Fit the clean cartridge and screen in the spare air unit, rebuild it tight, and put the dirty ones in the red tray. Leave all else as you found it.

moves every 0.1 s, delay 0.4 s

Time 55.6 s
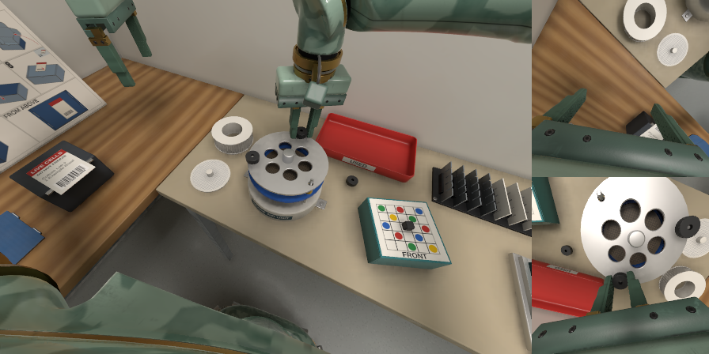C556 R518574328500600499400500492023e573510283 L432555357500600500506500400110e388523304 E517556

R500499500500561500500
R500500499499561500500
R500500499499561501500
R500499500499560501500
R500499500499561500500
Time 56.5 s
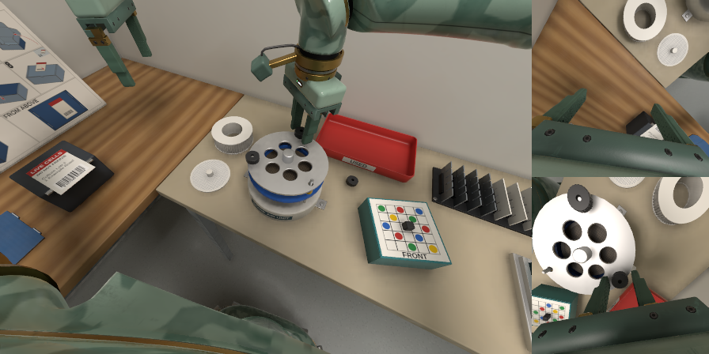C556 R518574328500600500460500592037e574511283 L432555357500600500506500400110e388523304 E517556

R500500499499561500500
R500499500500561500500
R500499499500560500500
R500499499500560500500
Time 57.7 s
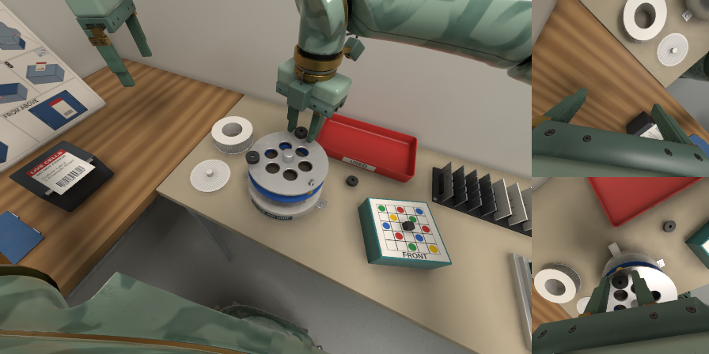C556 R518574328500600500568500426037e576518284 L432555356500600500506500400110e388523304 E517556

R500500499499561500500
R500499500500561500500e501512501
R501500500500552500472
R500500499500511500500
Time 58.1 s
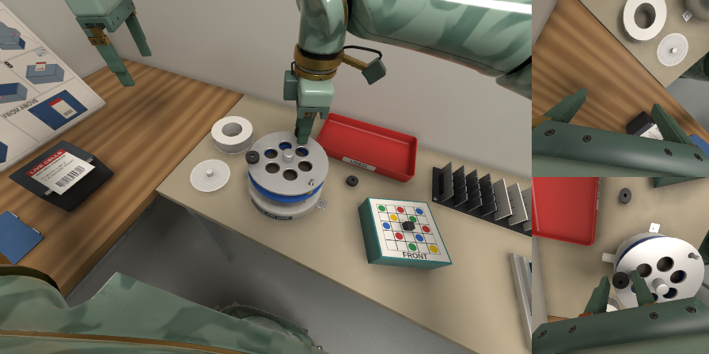C556 R518574328500600500486500401037e576521285 L432555356500600500506500400110e388523304 E517556

R500499499500466500500
R500499500501444500500
R500499500501439500500
R500499500501438500500
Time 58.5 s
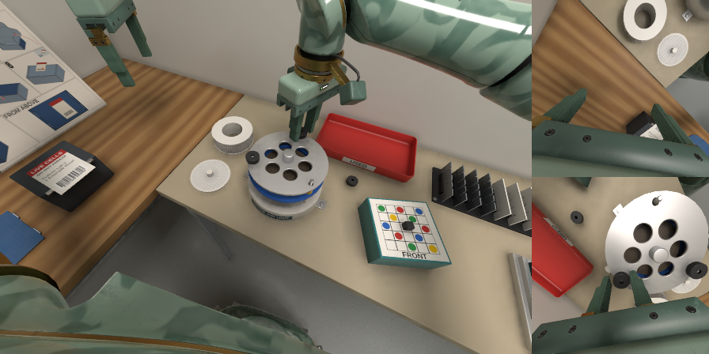C556 R518574328500600500421500439024e577526286 L432555357500600500506500400110e388523304 E517556

R500499500501439500500
R500499500501440500500
R500499500502440500500
R500499500502439500500
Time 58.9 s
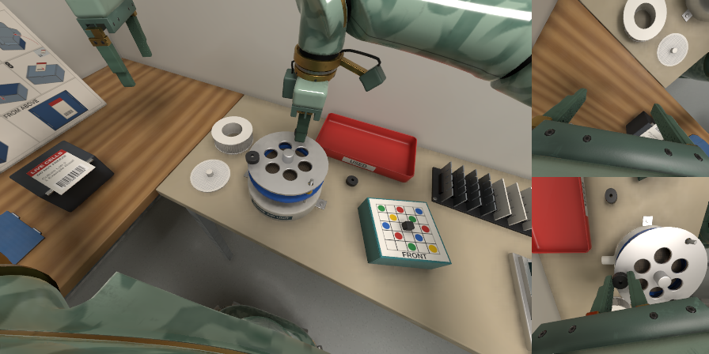C556 R518574328500600500488500401024e576523285 L432555357500600500506500400110e388523304 E517556

R500499500502439500500
R500499500502439500500
R500499499502439500500
R500499499502440501500
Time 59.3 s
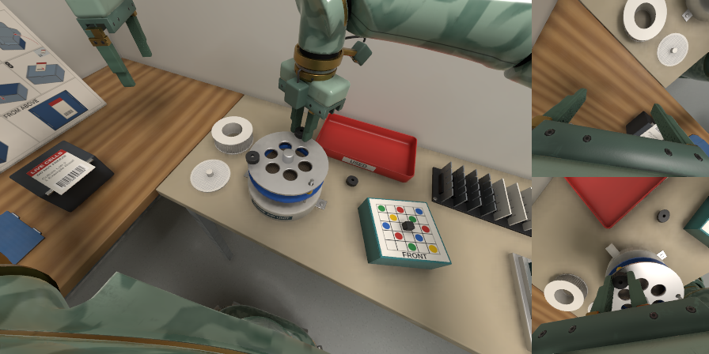C556 R518574328500600499570500428024e576519285 L432555357500600500506500400110e388523304 E517556

R500499499501439501500
R500499499501439500500
R501499499501439500500
R501499499501439500500
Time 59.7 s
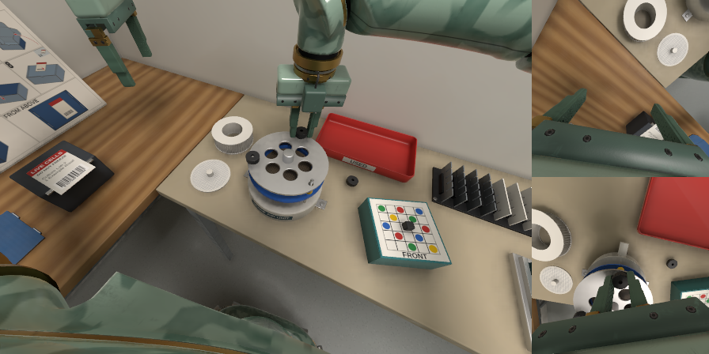C556 R518574328500600500599500510024e575515284 L432555357500600500506500400110e388523304 E517556

R501499500501439500500
R500499500500440500500
R500499500501440499500
R500499500501439500500
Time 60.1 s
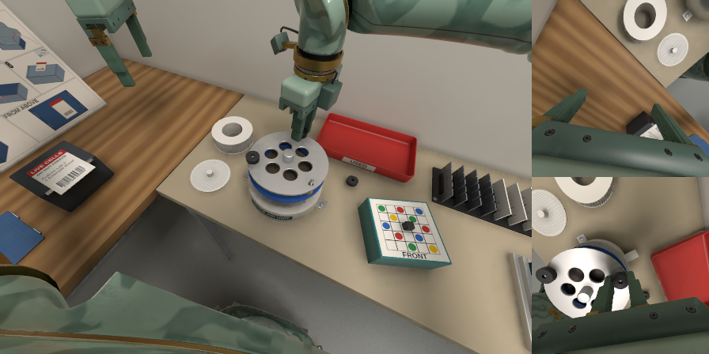C556 R518574328500600501554500584023e575513283 L432555357500600500506500400110e388523304 E517556

R501499500501439500500
R501499500502439500500
R500499500502439500500
R500499500502440500500
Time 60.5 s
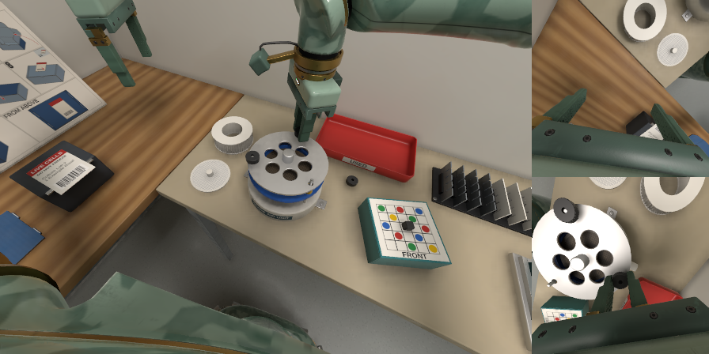C556 R518574328500600500469500595023e574511283 L432555357500600500506500400110e388523304 E517556

R500499500502447500514
R500499500501489501500
R500499500500534501500
R500499499500556500500
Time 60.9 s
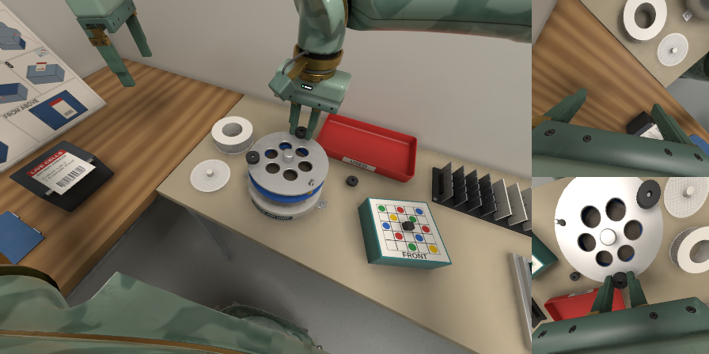C556 R518574328500600499406500535023e574510283 L432555357500600500506500400110e388523304 E517556

R500499499500560500500
R500500499500560500500e504507501
R500500500499562501500
R500500500499562501500
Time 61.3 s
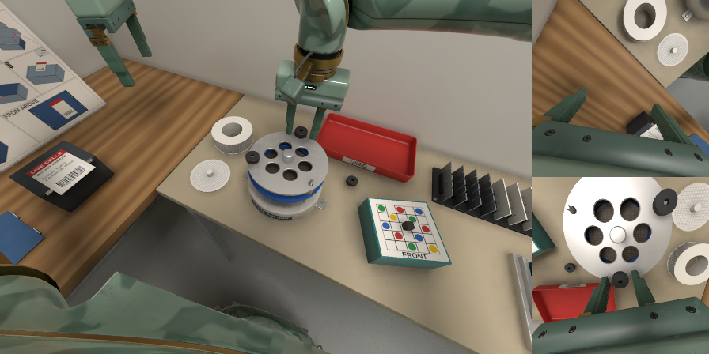C556 R518573328500600500407500538037e574509282 L432555357500600500506500400110e388523304 E517556

R500499499499561500500
R500499499499561500500
R500499499500561500500
R500500499500561500500
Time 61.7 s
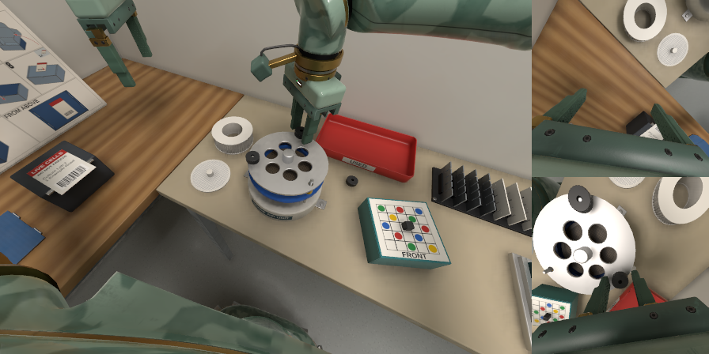C556 R518574328499600500471500596037e574512283 L432555357500600500506500400110e388523304 E517556

R500500499499560500500
R500500500499560500500
R500499500499561500500
R500499499499560500500
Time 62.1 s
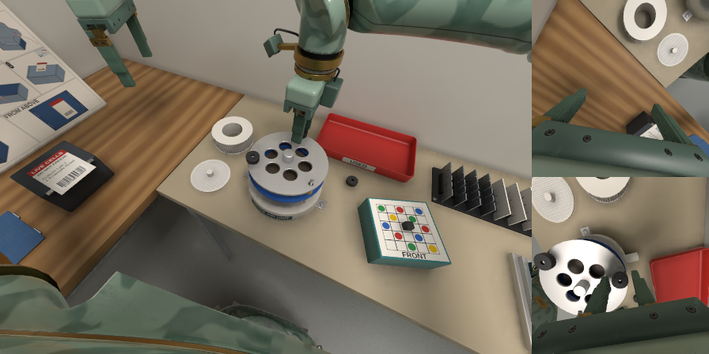C556 R518574328500600500557500582037e575513283 L432555357500600500506500400110e388523304 E517556

R500499499500561500500
R500500499500561500500e502509502
R500500499499561500500
R501500499499561500500
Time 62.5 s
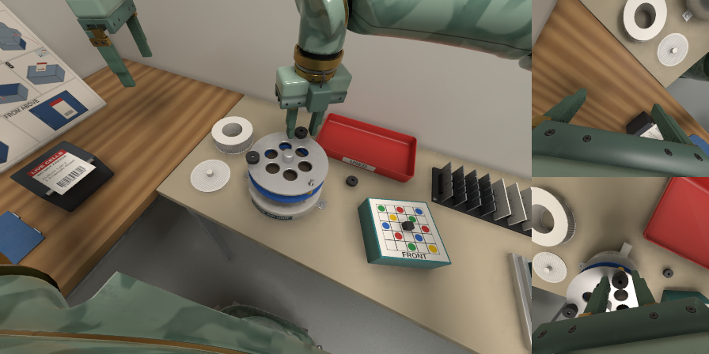C556 R518574328500600500600500507037e575515284 L432555357500600500506500400110e388523304 E517556

R500499500499560500500
R500499499499561500500
R500499499499561500500
R500500499499560500500
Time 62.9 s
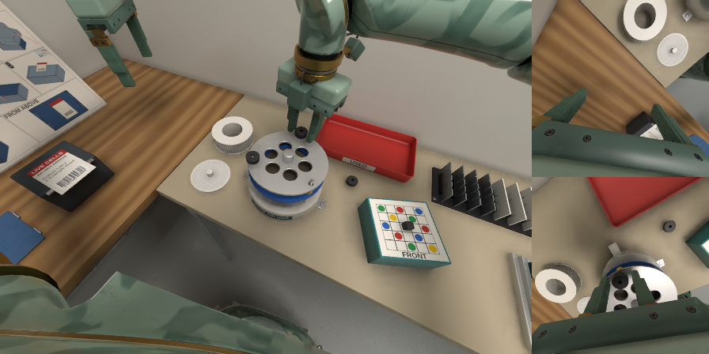C556 R518574328500600500568500426037e576518284 L432555357500600500506500400110e388523304 E517556

R500500500500561500500
R500500500500561500500e501513502
R500499499499556500500
R500499499499536500500
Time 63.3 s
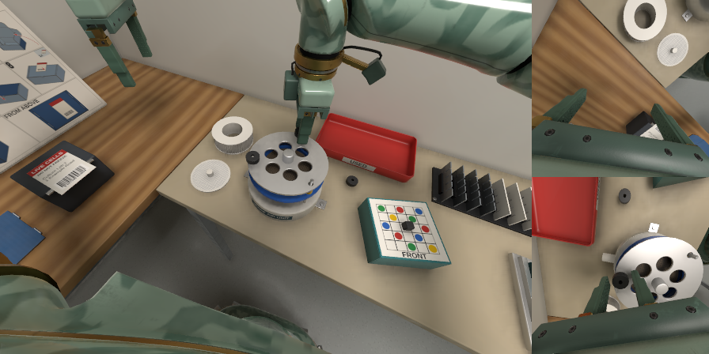C556 R518574328500600500485500401037e576521285 L432555357500600500506500400110e388523304 E517556

R500499499500513500500
hold
hold
R500500500500475500472
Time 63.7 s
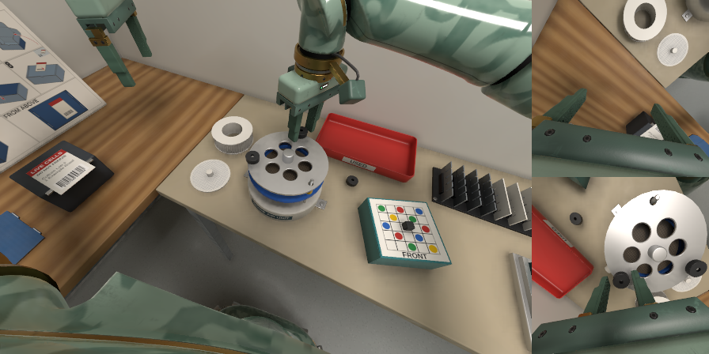C556 R518573328500600500417500444037e576525286 L432555357500600500506500400110e388523304 E517556

R500500500501450500500
R500499499501439500500
R501499500501439500500
R501499500501439500500
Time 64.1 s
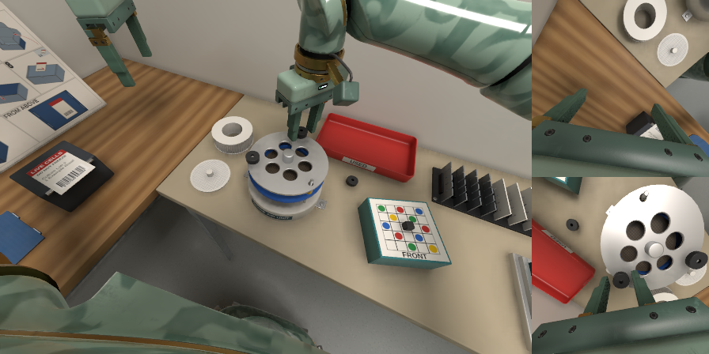C556 R518573328500600500416500446037e576526286 L432555357500600500506500400110e388523304 E517556

R500499500502439500500
R500499500502439500500
R500499500502439500500
R500499500502440500500
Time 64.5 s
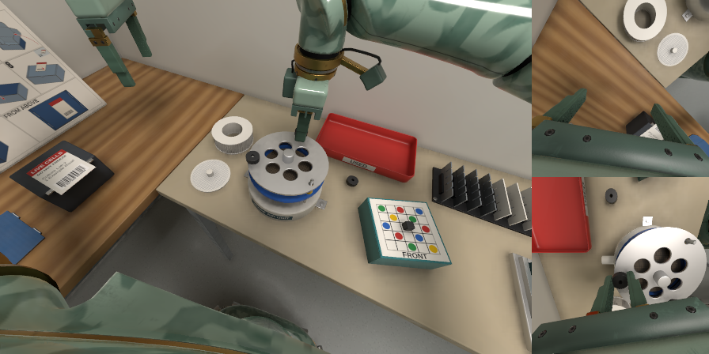C556 R518574328500600500488500401023e576522285 L432555357500600500506500400110e388523304 E517556

R500499500502440501500
R500499500502439501500
R500499500502439501500
R500499500502439501500
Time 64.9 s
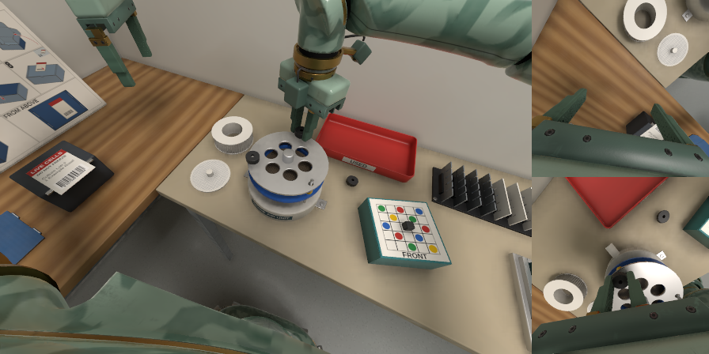C556 R518574328500600499570499429023e576518285 L432555357500600500506500400110e388523304 E517556

R500499500502438501500
R500499500502440501500
R500499500501439501500
R501499500501439501500
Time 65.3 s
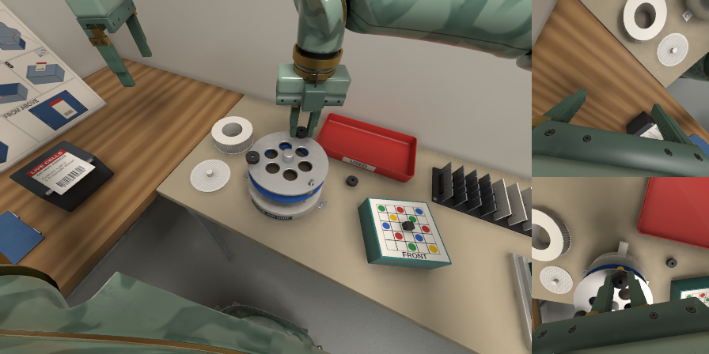C556 R518574328501600499600499498023e575515284 L432555357500600500506500400110e388523304 E517556

R501499500501440501500
R501499500501439501500
R500499500501439500500
R500499500502440500500
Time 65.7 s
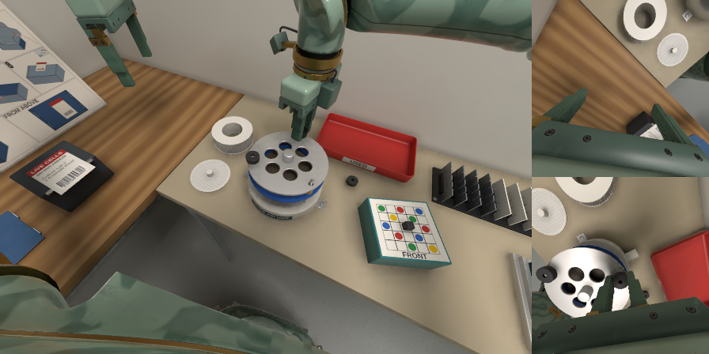C556 R518573328500600500554500584023e574512283 L432555357500600500506500400110e388523304 E517556

R500499500502439501500
R500499500501439501500
R500499500501439501500
R500498500502439501500
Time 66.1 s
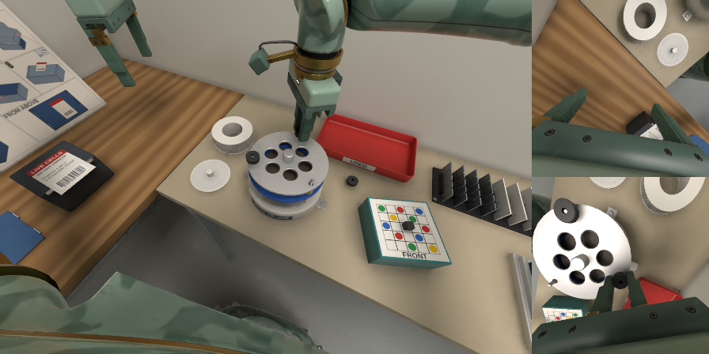C556 R518573328500600500468501595023e574511283 L432555357500600500506500400110e388523304 E517556

R500498500502447501514
R500499500501487501500
R500500499500531501500
R500500499500553500500
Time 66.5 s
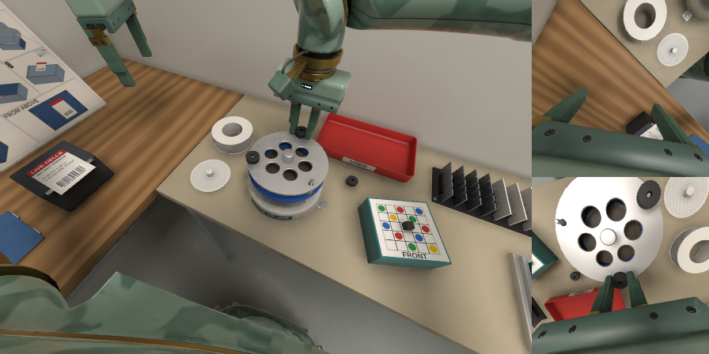C556 R518573328500600499406501535023e573509283 L432555357500600500506500400110e388523304 E517556

R500499500500557500500
R500499499499557500500
R500499499499557501500e502506502
R500500500500557501500
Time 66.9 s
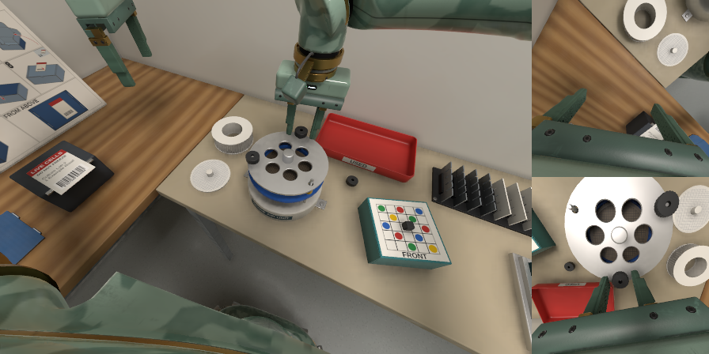C556 R518573328500600500406500535037e574509282 L432555357500600500506500400110e388523304 E517556

R500500500500558500500
R500499499499557500500
R500499499499557500500
R501500499499557500500
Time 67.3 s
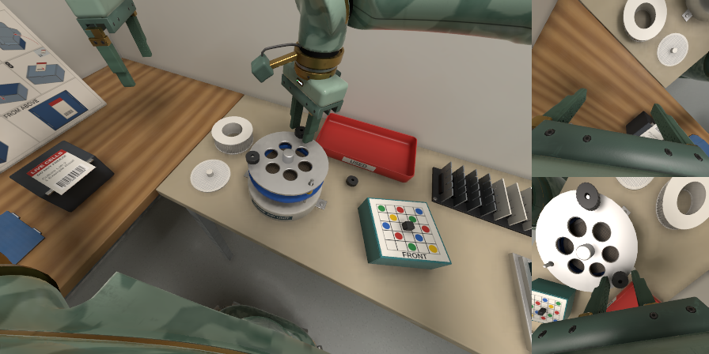C556 R518573328500600500463500593037e574510283 L432555357500600500506500400110e388523304 E517556

R500500499500557500500
R500499499500557500500
R500499499499557500500e502508502
R500499500499557500500
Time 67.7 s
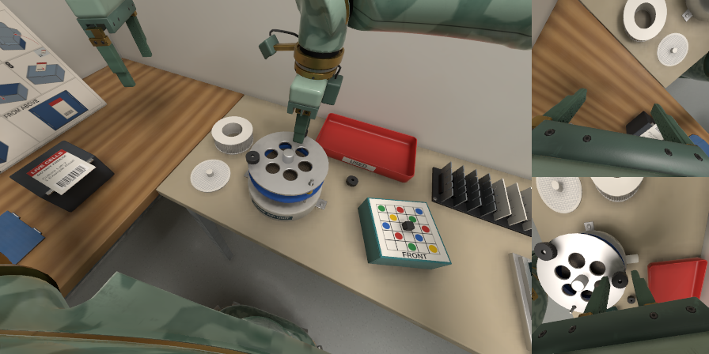C556 R518573328500600500545500589037e575512283 L432555357500600500506500400110e388523304 E517556

R500500500500557500500
R500500499500557500500
R500499499499556500500
R500499499499557500500
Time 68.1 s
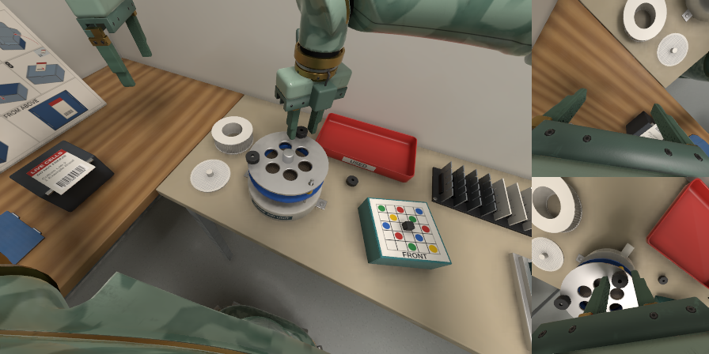C556 R518573328500600500596500526037e575514283 L432555356500600500506500400110e388523304 E517556

R500500499499557500500
R500500499500557500500
R500499500500557500500
R500500499499557500500
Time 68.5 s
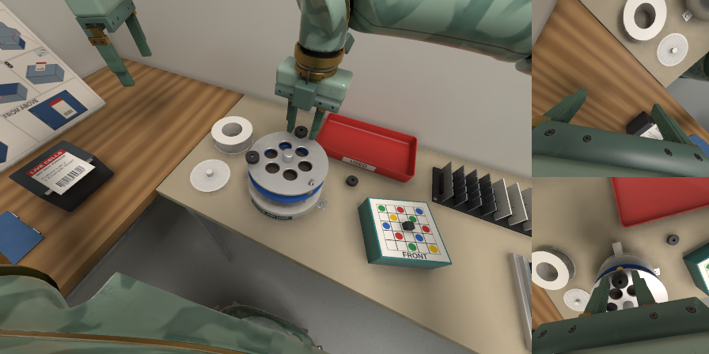C556 R518573328500600500584500446037e576516284 L432555356500600500506500400110e388523304 E517556

R500500499499549500472
R500499499500510500500
R500499500501468500500
R499499500501446500500
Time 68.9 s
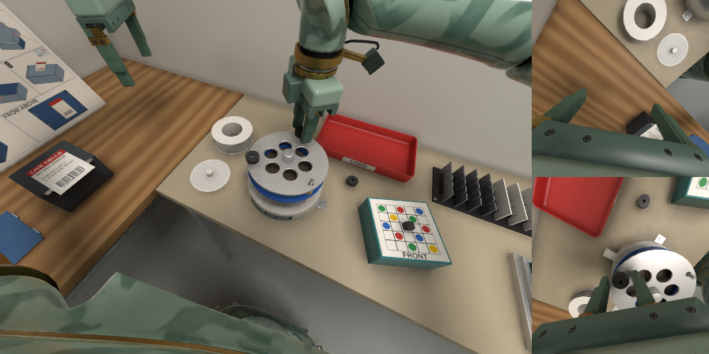C556 R518573328500600501515501401037e576519285 L432555356500600500506500400110e388523304 E517556

R499499500501443500500
R499499499501443500500
R500499499501443500500
R500499499501443501500
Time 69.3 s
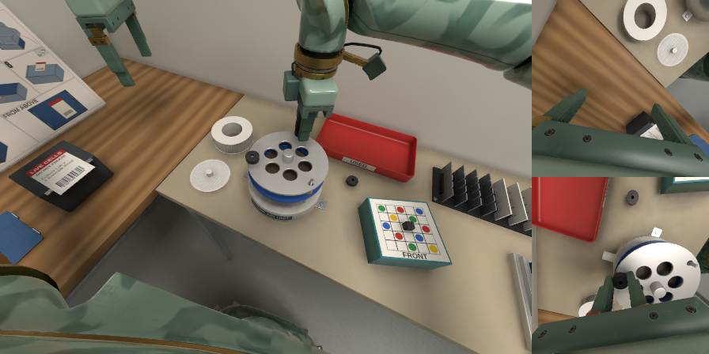C556 R518573328500600500518500402023e576519285 L432555356500600500506500400110e388523304 E517556

R500499499501443501500
R500499499502444501500
R500499499501443501500
R500499499501443501500
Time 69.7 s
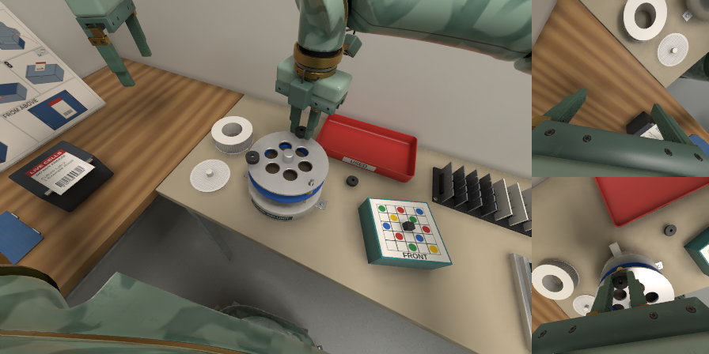C556 R518573328500600500586499448023e575516284 L432555356500600500506500400110e388523304 E517556

R500499499501443500500
R501499499501443500500
R501499499501443500500
R501499499501444500500
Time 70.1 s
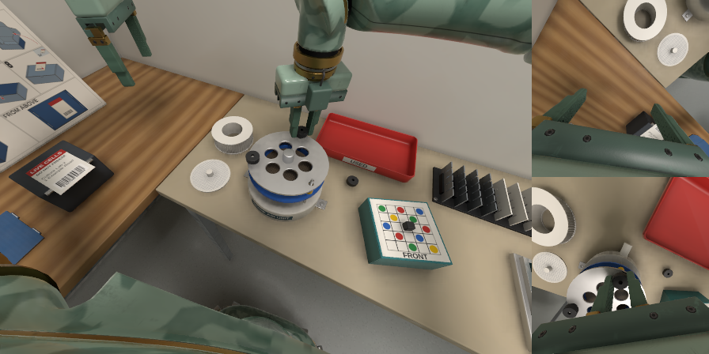C556 R518573328500600500596500529023e575513283 L432555356500600500506500400110e388523304 E517556

R501499499501443500500
R501499499502443500500
R501499500502443500500
R501498500501443500500
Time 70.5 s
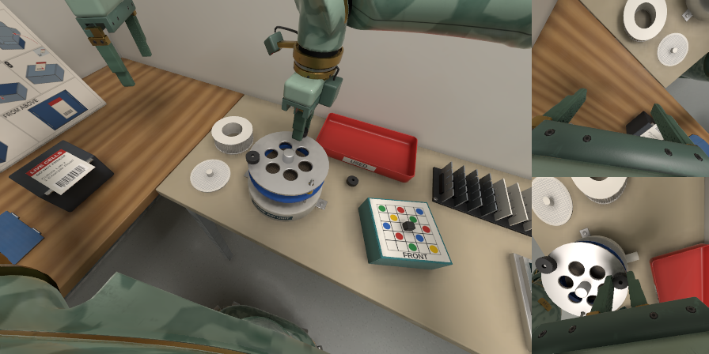C556 R518573328500600500542500591023e574512283 L432555356500600500506500400110e388523304 E517556

R501497500500443500500
R501497500501443500500
R501497500501443500500
R501497500501444499500
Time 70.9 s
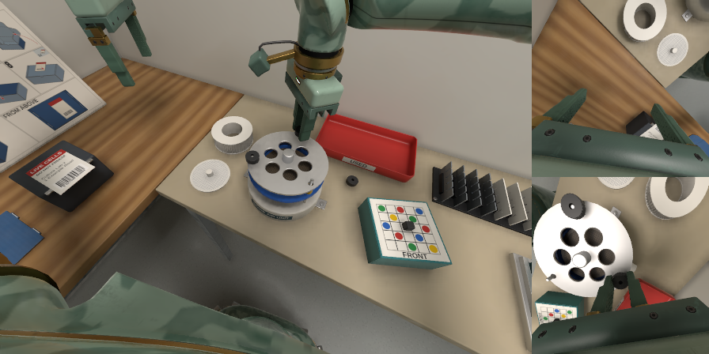C556 R518573328500600501460499592023e574510283 L432555356500600500506500400110e388523304 E517556

R501497500501448499500
R500498500501467500500
R500499500501487500500
hold
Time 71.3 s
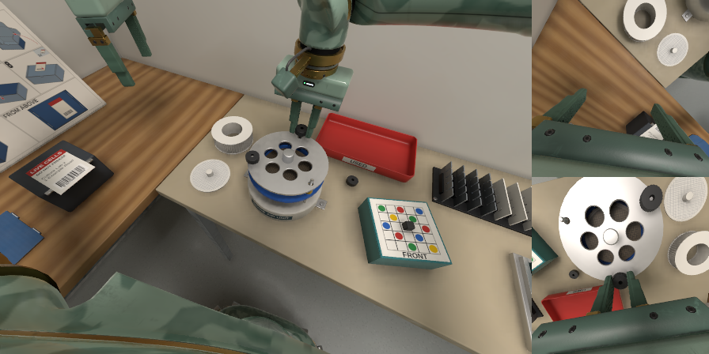C556 R518572328499600500405500531023e574509282 L432555356500600500506500400110e388523304 E517556

hold
R500486500500501500500
R501474498500505500500
R503477491500518500500
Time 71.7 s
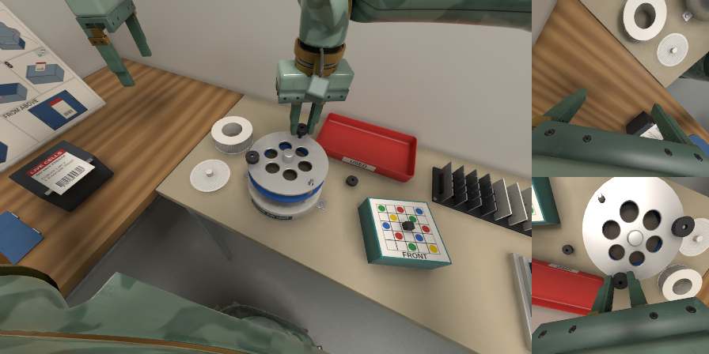C556 R518572328500600500400500492023e574508282 L432555356500600500506500400110e388523304 E517556

R507490483500532500500
R510500479499544500500
R511504476499551500500
R511505474499554500500e523504493
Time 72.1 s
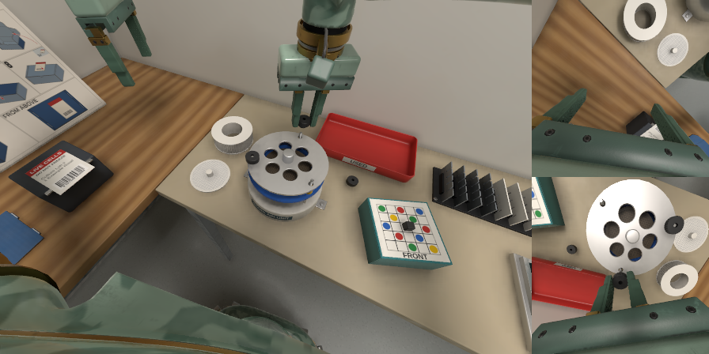C556 R518566328500600500400500495023e573505280 L432555356500600500506500400110e388523304 E517556

R511505474499555500500e523506493
R512506474499556501500
R512505474499555500500
R512505474499556500500
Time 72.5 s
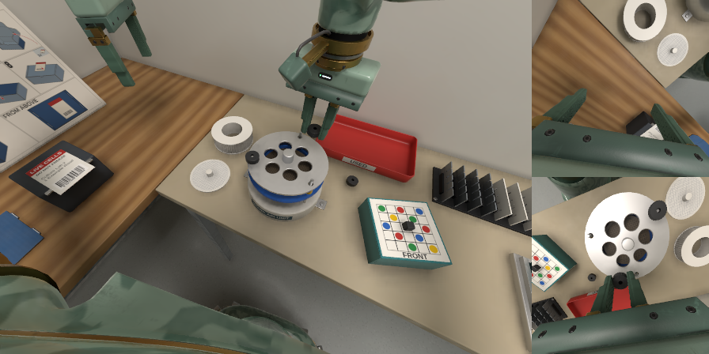C556 R522565318500600501420500560023e580503277 L432555356500600500506500400110e388523304 E517556

R511506474499555500500
R511506474499555500500
R511506474499556500500
R512508474499556500500
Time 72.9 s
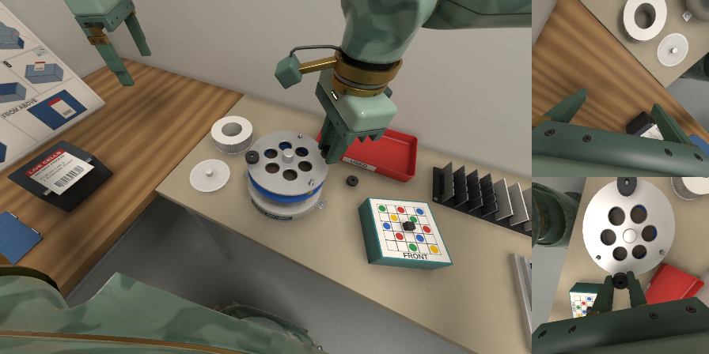C556 R527567307500600500490500599023e590505274 L432554356500600500506500400110e388523304 E517556

R511512475499555500500
R511521475499554500500
R510530478499549500500
R507541485500534500500
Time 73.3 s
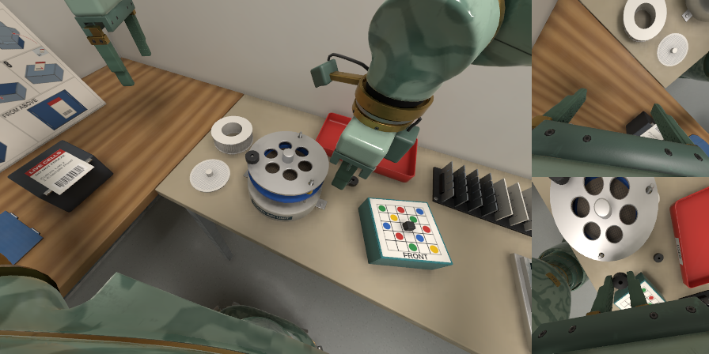C556 R532570296500600501565500576023e598508270 L432554356500600500506500400110e388523304 E517556

R504549492500518499500
R501547497500507499500
R500539499500502500500
R500526499
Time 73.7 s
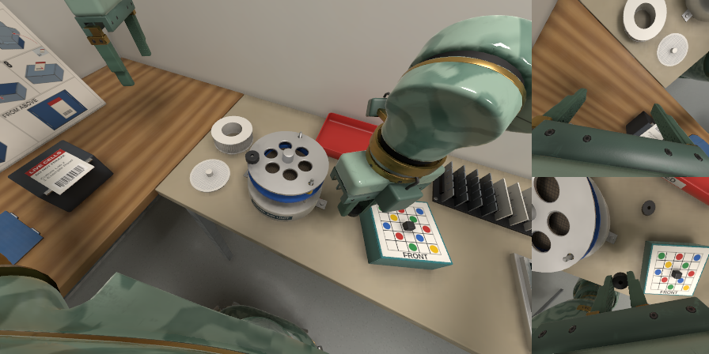C556 R536580287499600500599501512023e605515268 L432554356500600500506500400110e388523304 E517556

R500515499
R500506500
hold
hold
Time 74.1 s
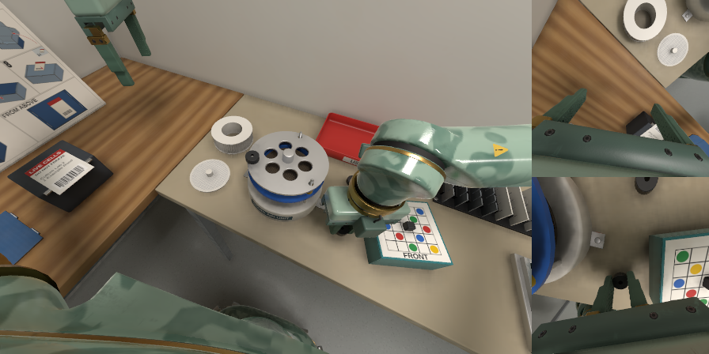C556 R537598285500600500600500502023e606527270 L432554356500600500506500400110e388523304 E517556

R500500500
hold
hold
hold
hold
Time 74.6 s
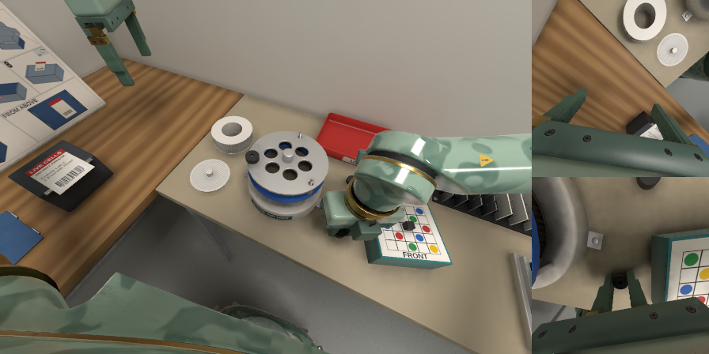C556 R537601285500600500600500502023e606530270 L432554356500600500506500400110e388523304 E517556

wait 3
R500500500500500500514
hold
hold
R500490499
R500477499
R499463500500502500500
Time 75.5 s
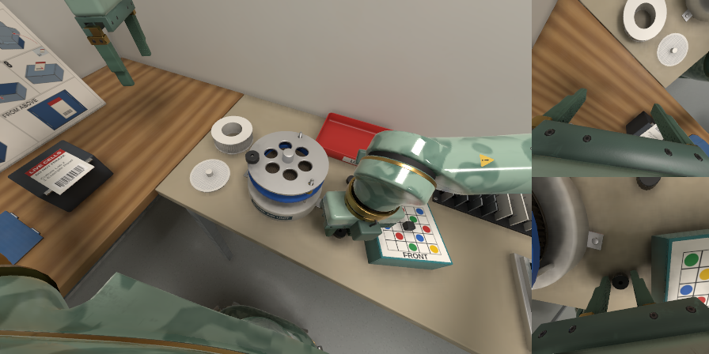C556 R537601285500600500600500502035e606530270 L432554356500600500506500400110e388523304 E517556

R497454500500504500500
R492451503500510500500
R486451507500519500500
R478457513499530500500
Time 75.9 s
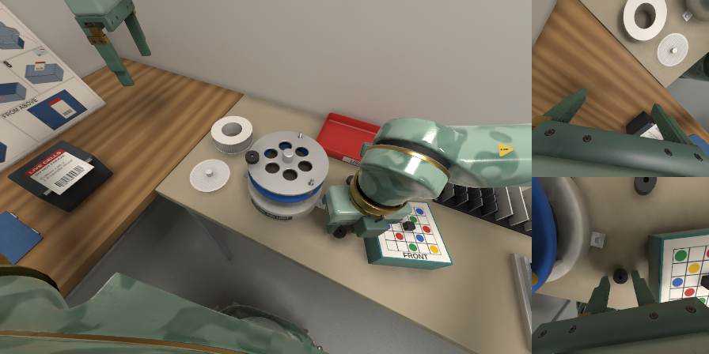C556 R537595285500600500600500502037e606527270 L432554356500600500506500400110e388523304 E517556

R470464517499541500500
R466474520499548500500
R464483521500550500500
R464490521500550500500
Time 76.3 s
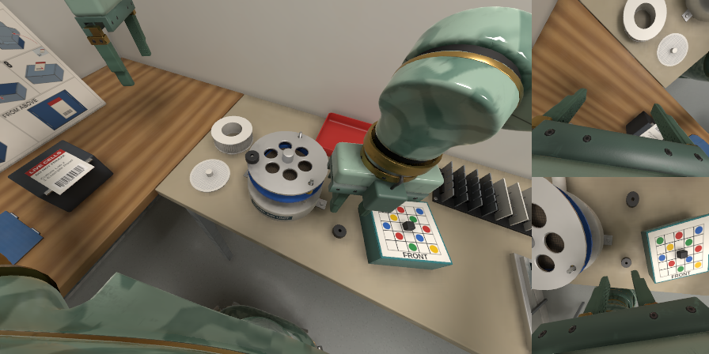C556 R533575288500600501598500481037e604517269 L432554356500600500506500400110e388523304 E517556

R464493521500551500500
R464496521500551500500
R464496521500550501500
R465496520501549501500
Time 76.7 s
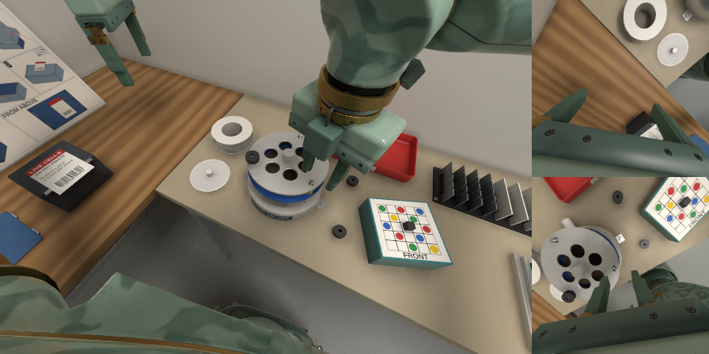C556 R518565297500600500563500422037e590512277 L432554356500600500506500400110e388523304 E517556

R467497519501547500500
R474502516500537500500
R484509510500524500500
R493510505501512500500
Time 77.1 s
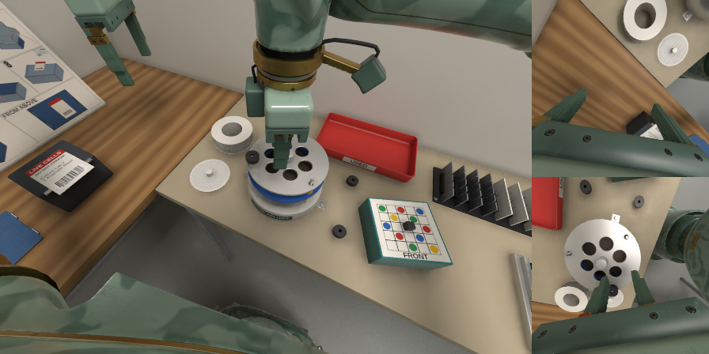C556 R503563306500600499493499400037e574513284 L432554356500600500506500400110e388523304 E517556

hold
R499501500
hold
hold
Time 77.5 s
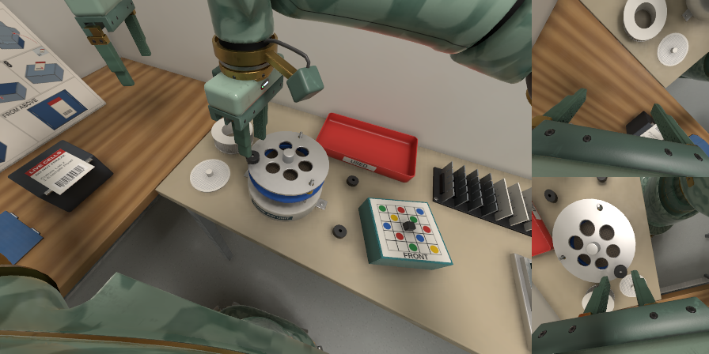C556 R494565311501600500448500415037e561515286 L432554356500600500506500400110e388523304 E517556

hold
R501507499500510501500
R502516499500518501500
R502520499500514500500
R501518500
